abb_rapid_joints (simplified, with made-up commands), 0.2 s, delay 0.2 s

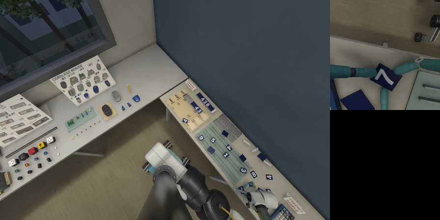R joints 71 94 -121 119 60 -47 -26, 270 -526 -29, 0 -1 -100, 47 88 0, 36, tips 0 -23 165, 23 11 167, -23 12 167. Torso joints 455. Base. Camera 16 27 1146, 26 26 -93, 69 -72 0
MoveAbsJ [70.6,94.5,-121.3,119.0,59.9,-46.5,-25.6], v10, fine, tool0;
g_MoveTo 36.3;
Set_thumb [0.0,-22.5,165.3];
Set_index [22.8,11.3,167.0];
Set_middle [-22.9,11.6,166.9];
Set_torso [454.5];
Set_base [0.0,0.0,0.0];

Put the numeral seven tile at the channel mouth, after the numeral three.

MoveAbsJ [73.7,97.4,-120.5,121.7,61.8,-50.3,-27.9], v80, fine, tool0;
g_MoveTo 21.3;
Set_thumb [0.0,-21.6,165.0];
Set_index [16.7,9.8,164.6];
Set_middle [-17.1,9.8,164.6];
Set_torso [453.6];
Set_base [0.0,-0.1,0.0];
